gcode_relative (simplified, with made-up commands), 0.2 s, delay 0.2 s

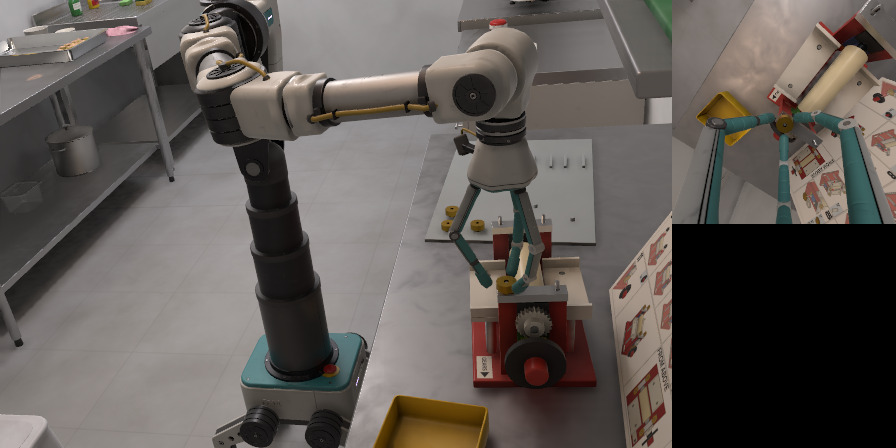R 554 -603 177, -1 0 -100, 98 19 -1, 34, tips 0 -23 200, 20 12 199, -20 12 199. Base. Camera 590 -1459 727, -26 85 -46, 97 22 -13

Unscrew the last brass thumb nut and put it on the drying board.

G91 G1 X0.1 Y-0.1 Z-0.6 A0.0 B0.0 C0.0 S9.2
M100 (thumb) 0.0 4.7 -1.3
M100 (index) -4.9 -2.9 -1.7
M100 (middle) 3.8 -3.0 -1.3
